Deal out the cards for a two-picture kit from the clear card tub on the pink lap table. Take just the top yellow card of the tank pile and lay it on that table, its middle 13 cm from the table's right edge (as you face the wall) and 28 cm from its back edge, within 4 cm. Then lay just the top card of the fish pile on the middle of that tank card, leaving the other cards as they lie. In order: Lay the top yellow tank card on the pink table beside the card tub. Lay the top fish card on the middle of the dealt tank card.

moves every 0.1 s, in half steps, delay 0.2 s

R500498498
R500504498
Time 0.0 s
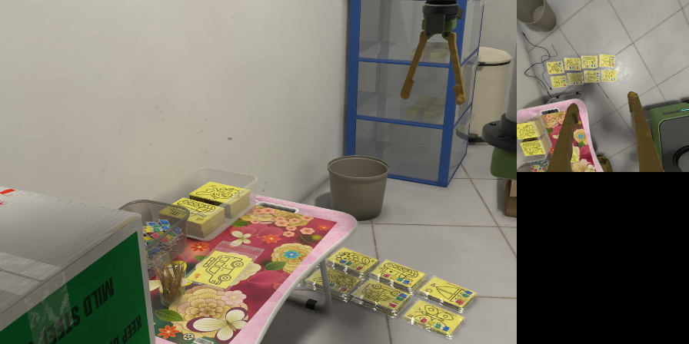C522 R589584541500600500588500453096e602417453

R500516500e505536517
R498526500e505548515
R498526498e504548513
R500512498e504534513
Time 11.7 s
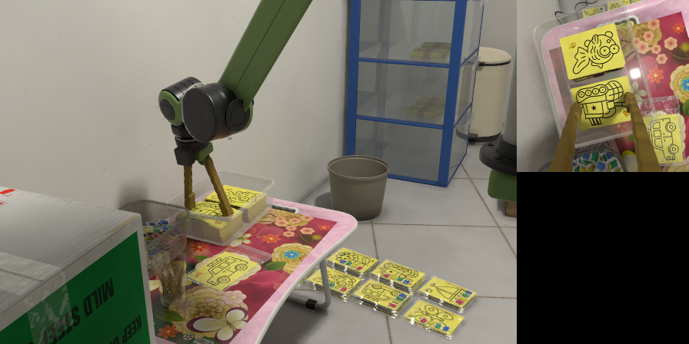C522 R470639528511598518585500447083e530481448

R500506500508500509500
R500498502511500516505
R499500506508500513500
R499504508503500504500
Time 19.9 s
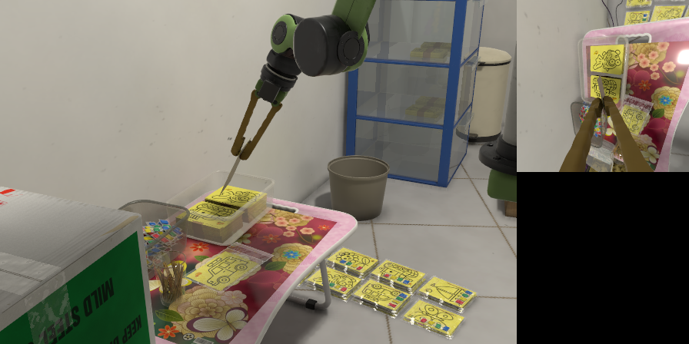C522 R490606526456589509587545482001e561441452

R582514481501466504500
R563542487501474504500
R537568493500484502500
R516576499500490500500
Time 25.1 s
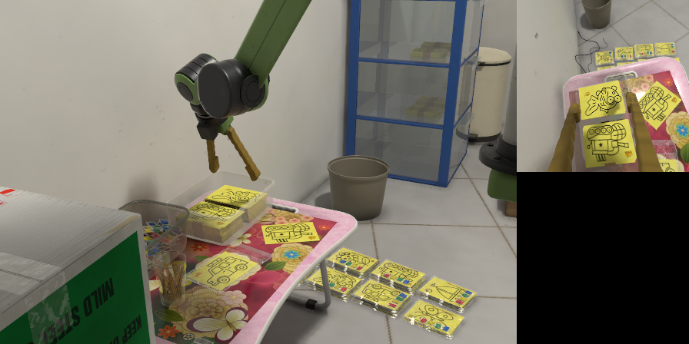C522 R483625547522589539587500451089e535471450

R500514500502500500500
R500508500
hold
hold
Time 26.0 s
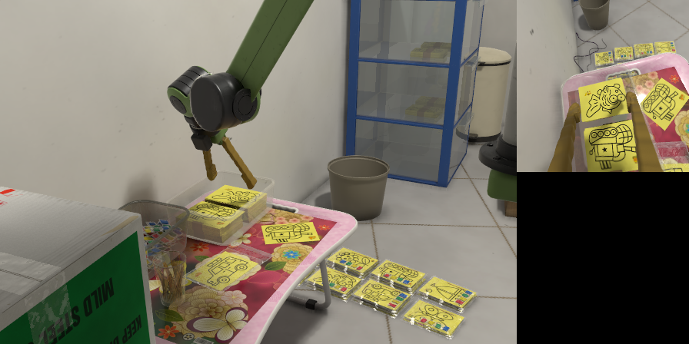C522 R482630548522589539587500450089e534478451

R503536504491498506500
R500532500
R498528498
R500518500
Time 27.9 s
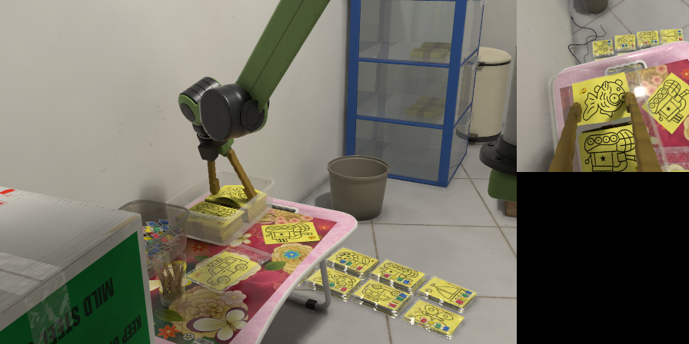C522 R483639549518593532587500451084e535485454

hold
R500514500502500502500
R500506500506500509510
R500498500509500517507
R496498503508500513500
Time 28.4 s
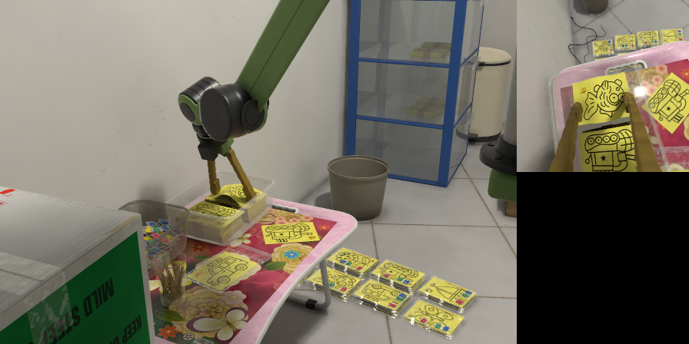C522 R483639549518593533587501451080e535484454

R496504503503500504500
R496514501497500492500
R498520500494500487488
R498518500
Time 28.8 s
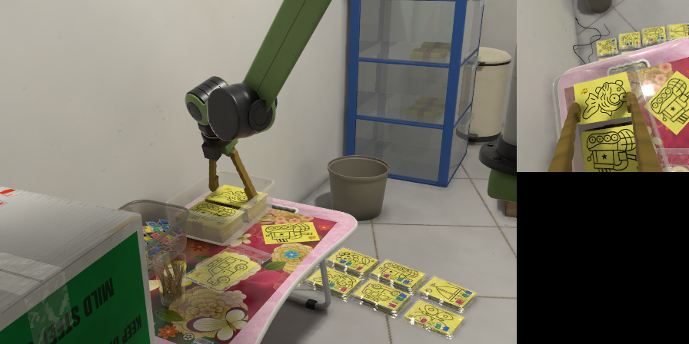C522 R483638549513593535587506451088e535483454

R496514501500500500500
hold
R500514500500500502500
R500506500506500509500
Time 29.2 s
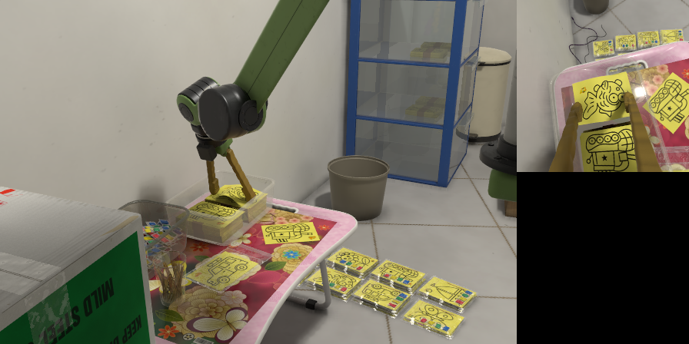C522 R482639549519593533587500451079e535486454

R500498500511500516505
R498500502
R494504503
R496514503495500495500
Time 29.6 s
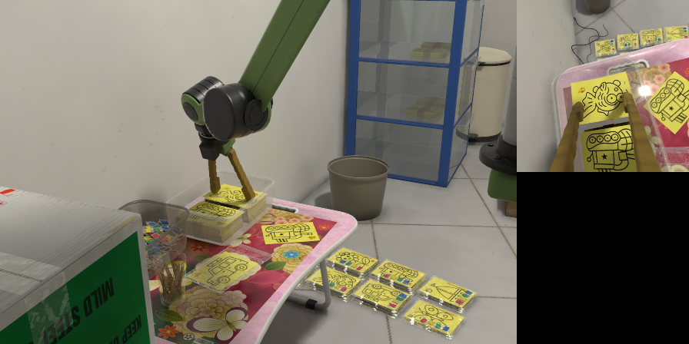C522 R482638549512592536587508451078e536482454

R500520500492500487489
R498518500494500491500
R498514500500500498500
hold
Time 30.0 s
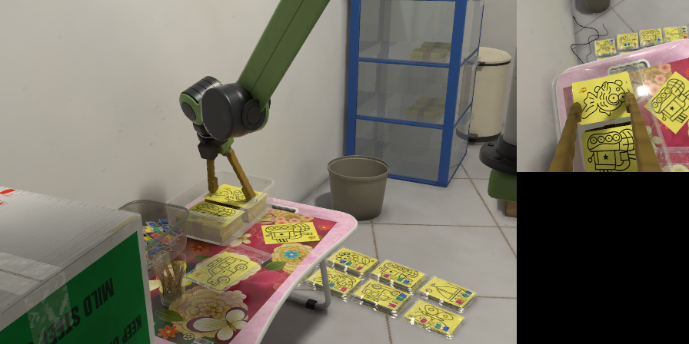C522 R482639549519593532587500451083e535486454

R500512500502500502497
R502506500506500509500
R502498500509500517500
R500496500503500506500
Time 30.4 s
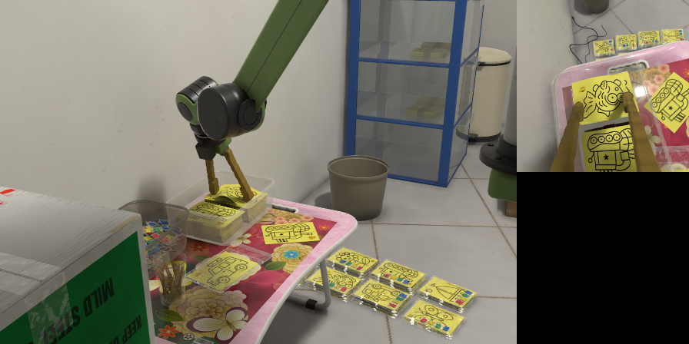C522 R482639549518593533587500451077e535486454

R500496500497500492500
R498498500496500491500
hold
hold
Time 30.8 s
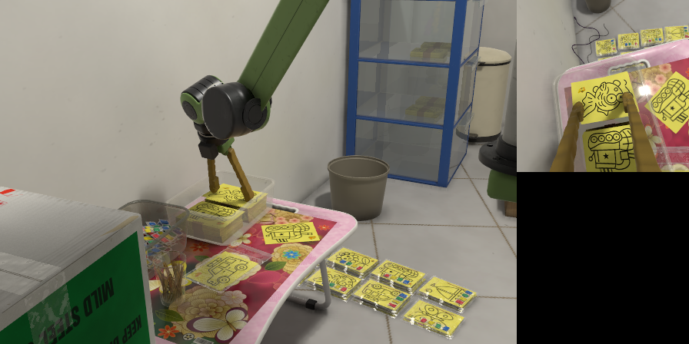C522 R482638549516593534587503451076e535484454

hold
R511498492
R518496489
R515498491
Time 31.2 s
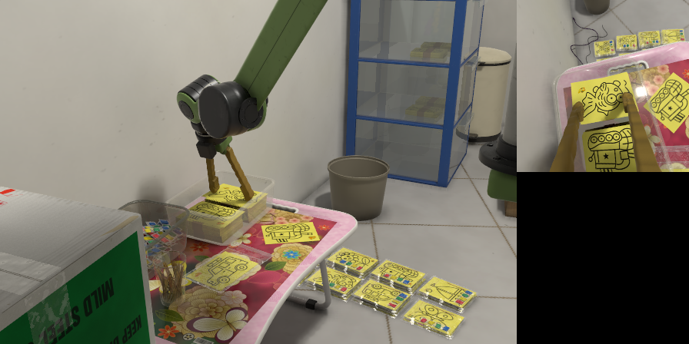C522 R482638549518593533587501451076e535484454

R506504497
R500508500
R498512500500500500505
R496508501
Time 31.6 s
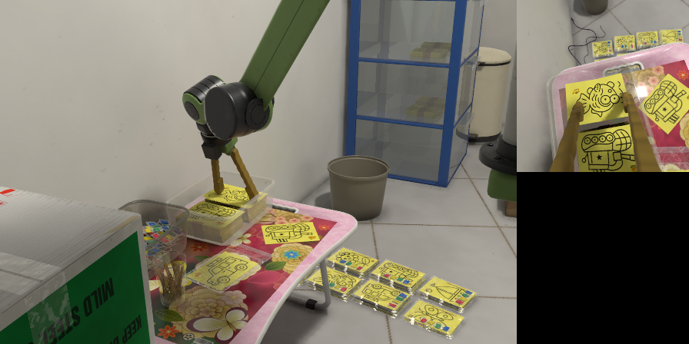C522 R485638548517593533587501451076e535483454

R496508501500500502510
R496508501
R496508503500500500506
R496508503
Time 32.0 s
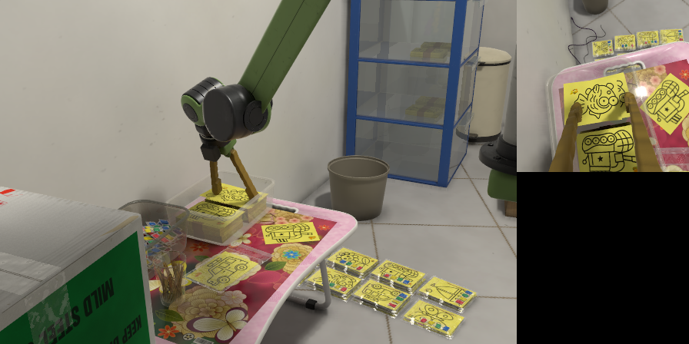C522 R484639548517593533587501451086e535484454

R496508503
hold
R498504500
R498500500
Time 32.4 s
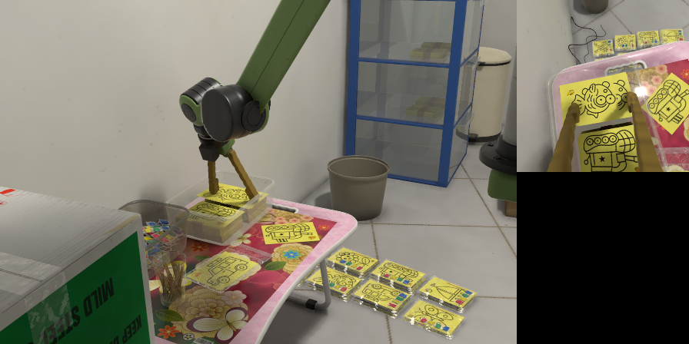C522 R483639549518593533587500451092e535485454

R500494500
R500494500
hold
hold
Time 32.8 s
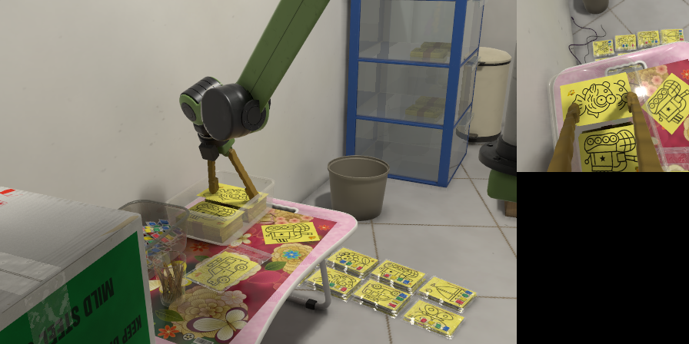C522 R483639549518593533587501451092e535484454

R491496508500502500500
R484494513
R488498510500502498500
R493502505499500496500
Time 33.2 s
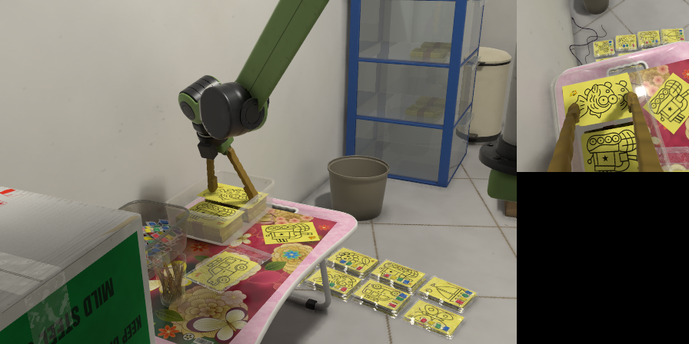C522 R482638550518593533587501450092e535485454

R496506503497500496500
R500504500497500494490
R496500501
R490498502500500498500
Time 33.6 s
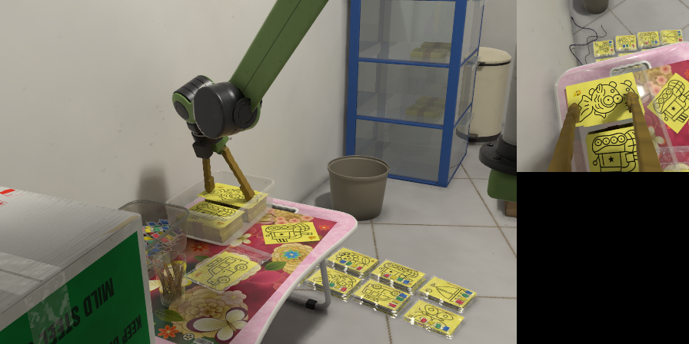C522 R481639551521593531586498450092e534488454

hold
R498498502
hold
hold
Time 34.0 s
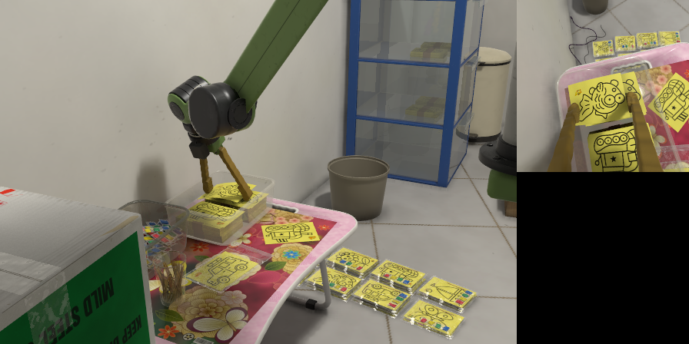C522 R479639552522593530586496450092e534490454

hold
hold
hold
R496488501506500511500
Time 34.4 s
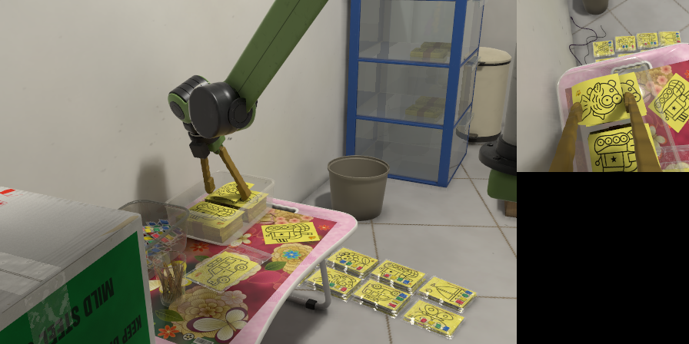C522 R479639552522593530586496450082e534490454

R492478501512500520500
R492474501510500523500
R491478504506498521500
R491478504504498520500
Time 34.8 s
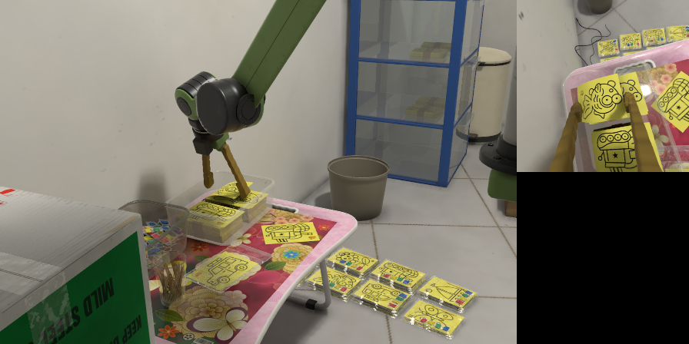C522 R478636552513593535586507450082e535485454

R491478504504498520493
R494478501502498520500
R494482501498498521486
R492482499497498519500
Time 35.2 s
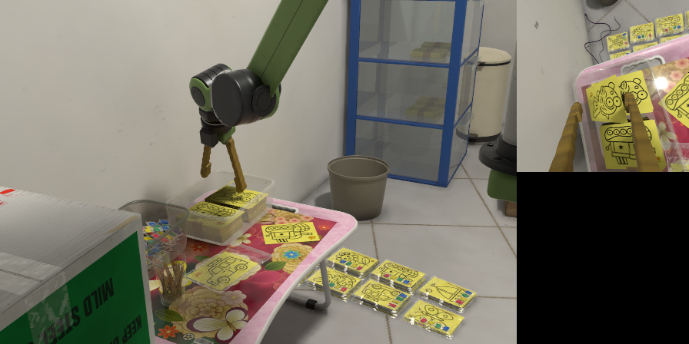C522 R477632553498593538585522451082e538477454

R494482499498496521477
R492480501492492526500
R489482504489490530479
R490494502491492528500
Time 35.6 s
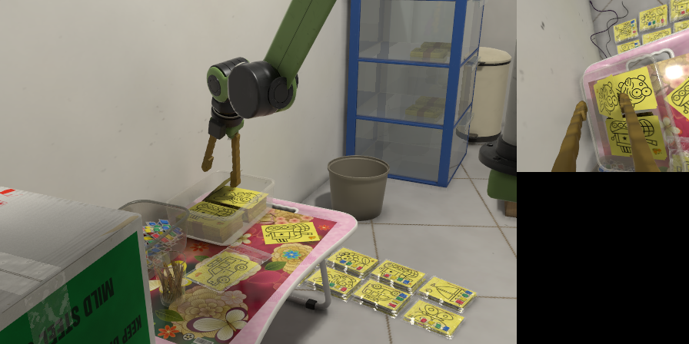C522 R475628553483592535582533453060e542471456

R496508499494492521486
R495514497495492517500
R498512498495494517478
R502506498
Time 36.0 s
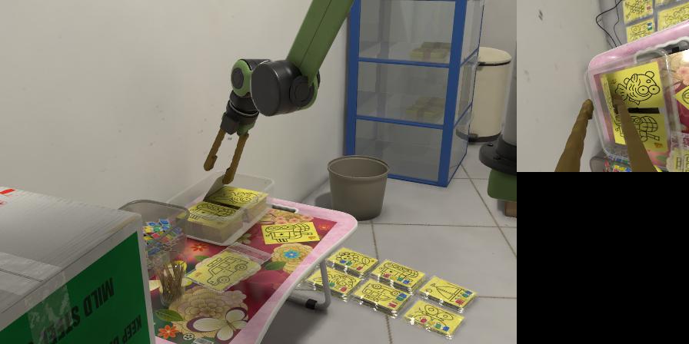C522 R473628553462589527577546456033e549471461

R505502495499498504471
R505500495
R506498497
R504498497
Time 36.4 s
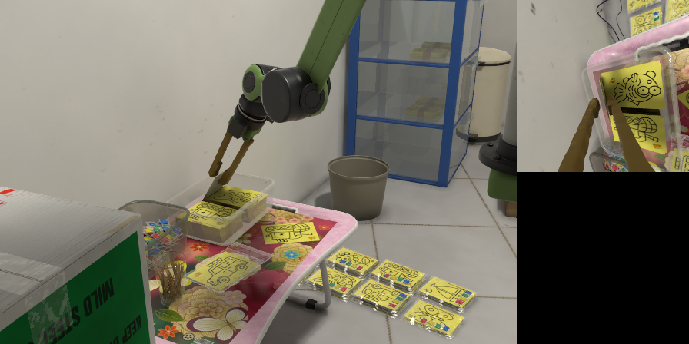C522 R474630553457587525575550456008e550472462

hold
hold
hold
R504484497
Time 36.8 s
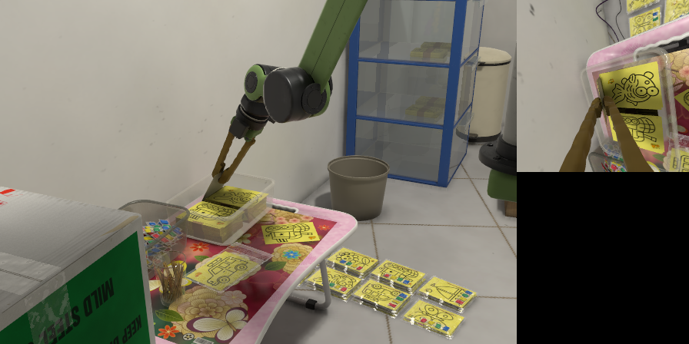C522 R475630553457587525575549456001e551472462

R507466495
R514440489
R520424486
R531412478500496500500
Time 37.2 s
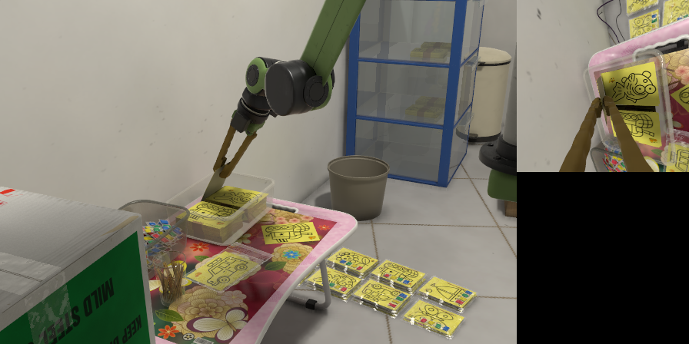C522 R476623552457587525575549456001e552465461

R537420471500492500500
R548444461500482500500
R555474454500470500500
R558490451500466502500
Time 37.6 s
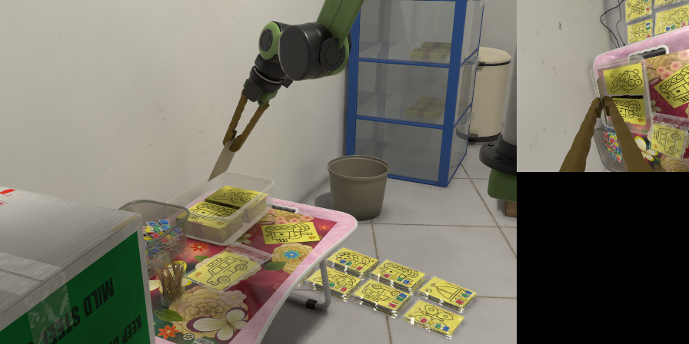C522 R485606545456587522578549462001e559448456

R556496451500466502500
R555500454500464502500
R554500452500464500500
R556500451498464500500
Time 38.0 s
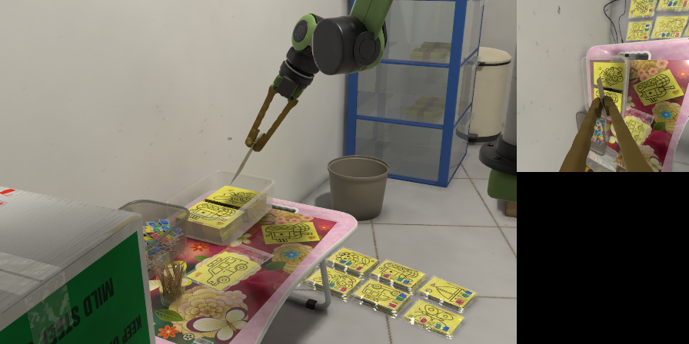C522 R496605536451586512584551480001e565444457

R554502450498464500500
R555514454500466500500
R547528457500468500500
R526552475498478500500
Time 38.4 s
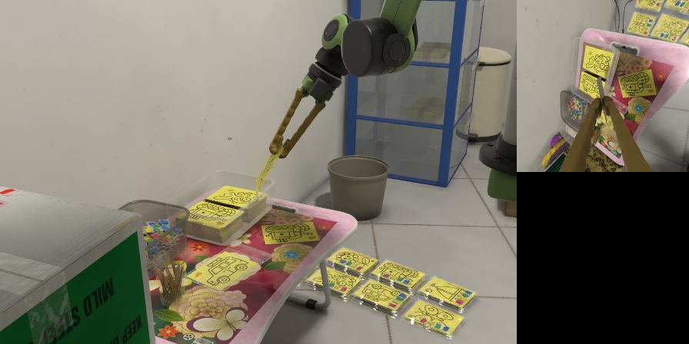C522 R508606526448586498586552504001e572441459

R506570491498488498500
R496568501500496498500
R494554503
R494540503
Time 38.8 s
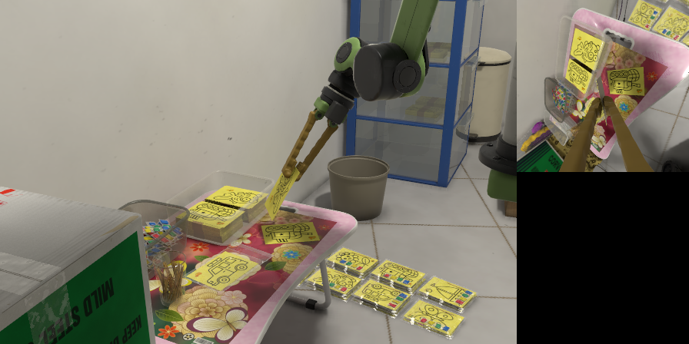C522 R513618522449585491584552515001e573449464

R496526503
R498512500
hold
hold
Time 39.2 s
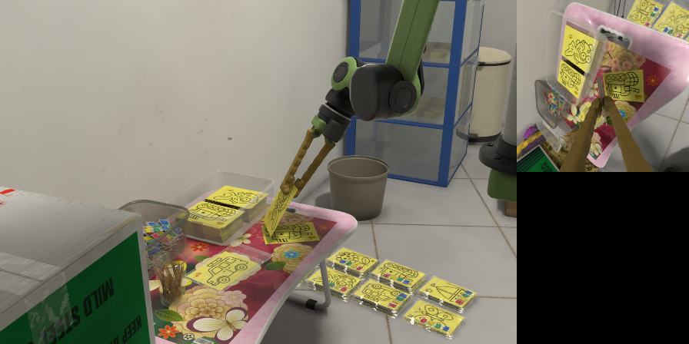C522 R512626522449586491584552515001e572458468

hold
R500512498500506500500
R500522498500512500513
R506514499
R514498501500502500527
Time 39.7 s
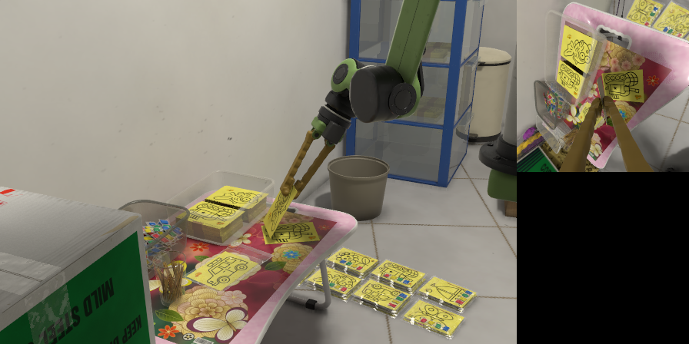C522 R512629522449586492585552512001e571460468

R518502501
R518514501500500500536
R516524501
R513528502500500500527
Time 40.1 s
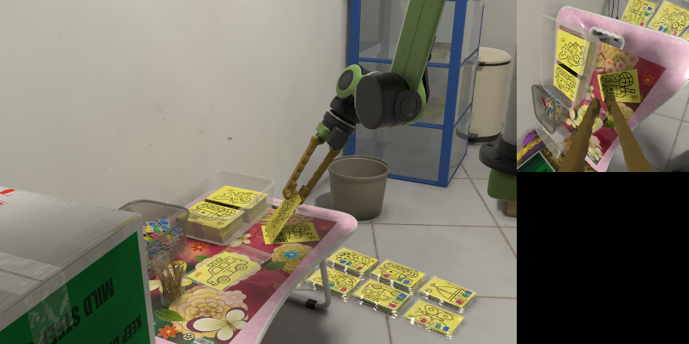C522 R515630522448585494585552510018e573461470

R511532502
R510534500
R508538501
R510538500
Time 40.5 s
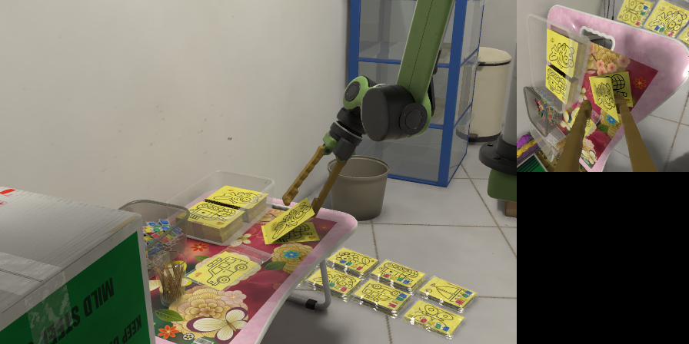C522 R518637523448585494585552510050e574468473

R514524501
R519506503
R523488502
R520480500
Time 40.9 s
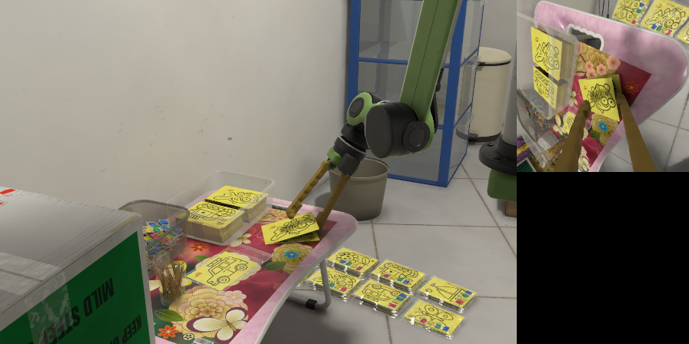C522 R521644523448585494585552510050e575473474

R512484500
hold
hold
hold
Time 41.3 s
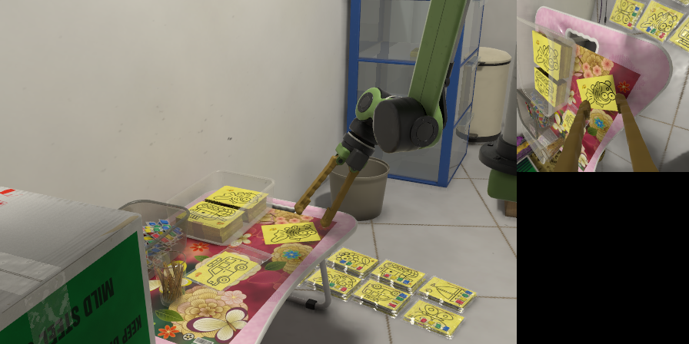C522 R525641523448585494585552510050e577470475

R496498499500504498500
R492498499499508494500
R486496499500514490500
R479496498498518488500
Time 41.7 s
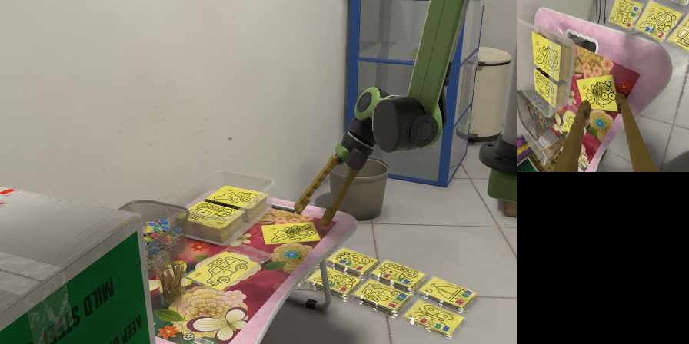C522 R524641523449586494586551508050e577470474

R475494496498524486500
R473494497497528484500
R469492497497530482500
R469494497496530480500
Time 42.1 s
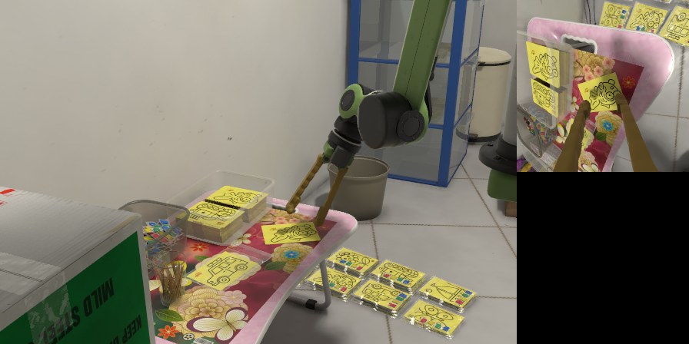C522 R520640523457590500590543494050e571467471

R471492495497530482500
R471492497497530482500
R473494497497528482500
R473494497497526484500
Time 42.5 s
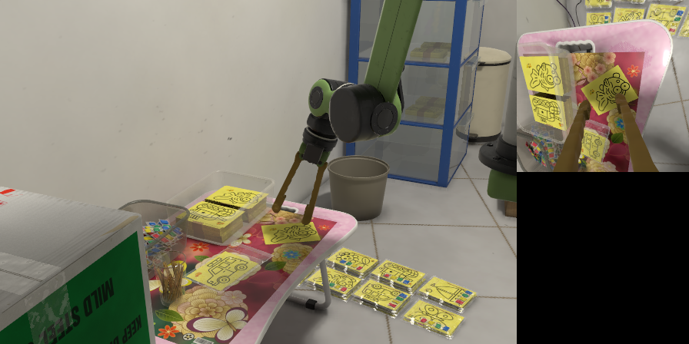C522 R513639522471595506591530472050e562463465

R479494498500522488500
R482496499500516490500
R477498506499508494500
R468500514
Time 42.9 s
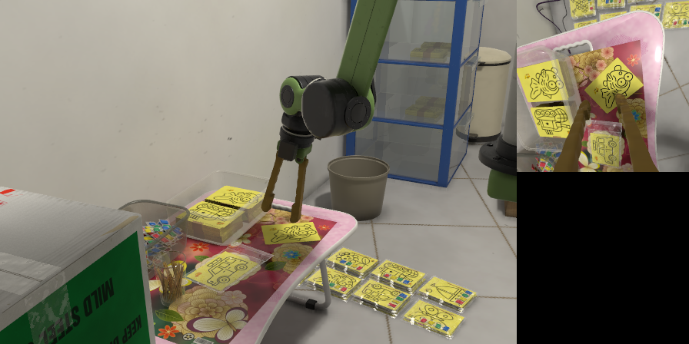C522 R508638522484598509587518454050e554462460

R468500516
R470500515
R470498515
R470498515
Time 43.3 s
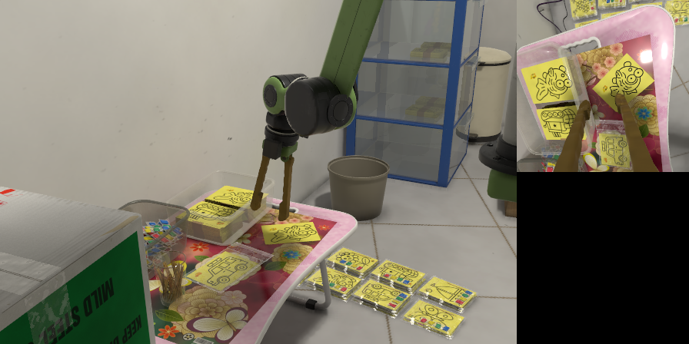C522 R501638525485599508587517453050e551465459

R470498515
R472498513
R478498512
R483498509
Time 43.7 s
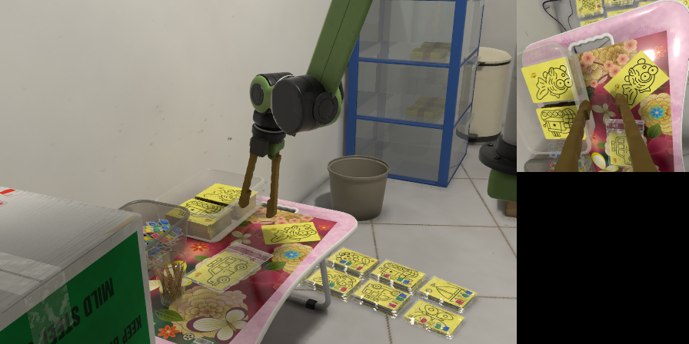C522 R495638528485599508587517453050e549467459

R489500506
hold
R498498500
R498498500
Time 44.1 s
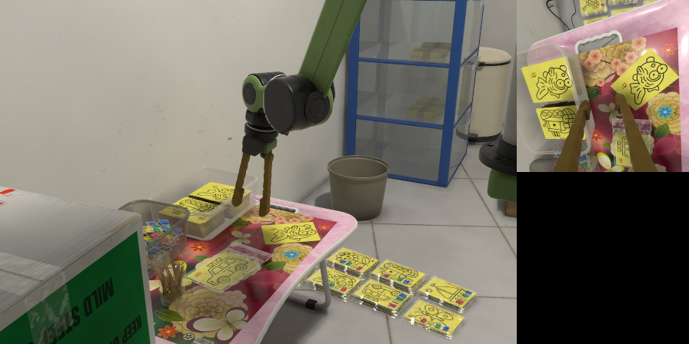C522 R492638530485598508587517453049e548468459

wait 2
R507492495
R516482489500500500508
R528464485
R533450482500500500527
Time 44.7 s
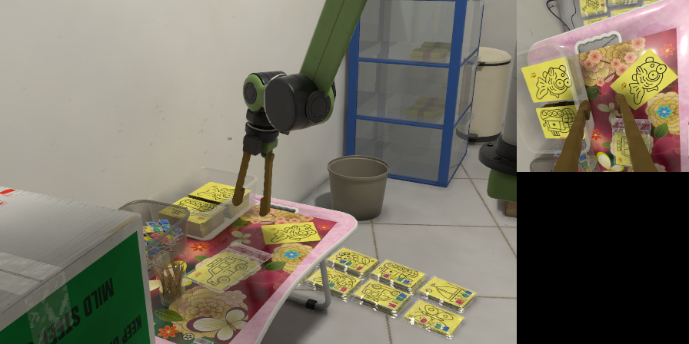C522 R494637529484598508587518453050e549466459

R529430483
R522420486500500500535
R514426489
R511440492500500498523
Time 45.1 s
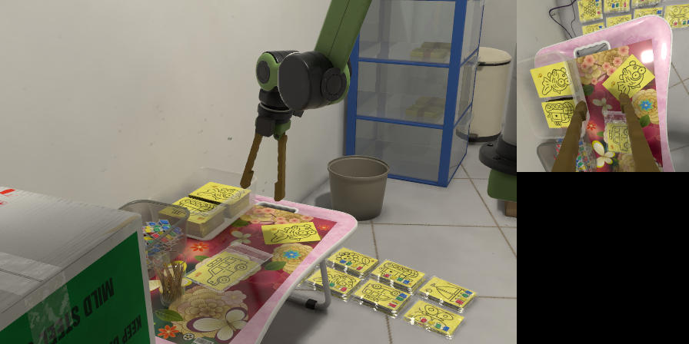C522 R500623526484598508587518453073e554452455

R507456495
R504470497500500500500
R502486498
hold
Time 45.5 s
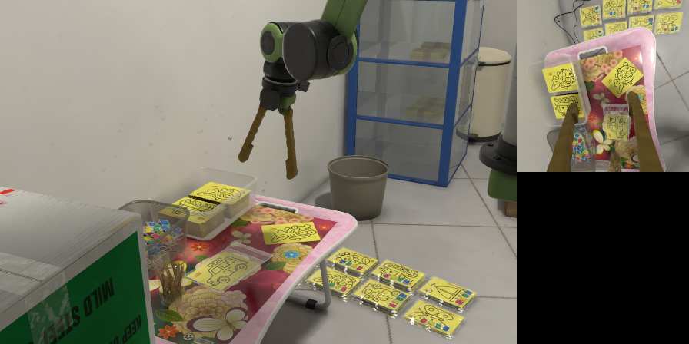C522 R502613525485599508587517453096e556444451

hold
hold
hold
hold
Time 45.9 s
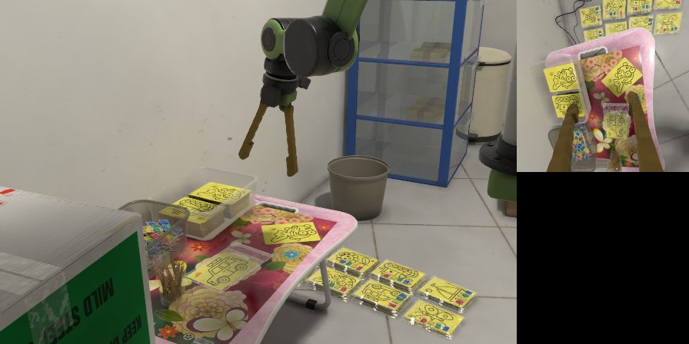C522 R502612525485598508587517453096e557443451

hold
hold
hold
hold
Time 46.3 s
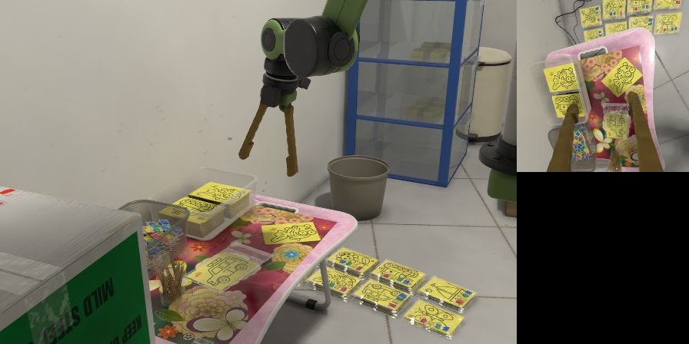C522 R502612525485598508587517453096e557443451

hold
hold
hold
hold
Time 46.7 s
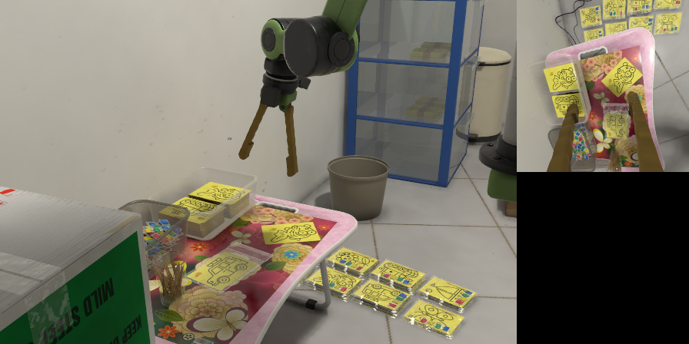C522 R502612525485598508587517453096e557443451

done
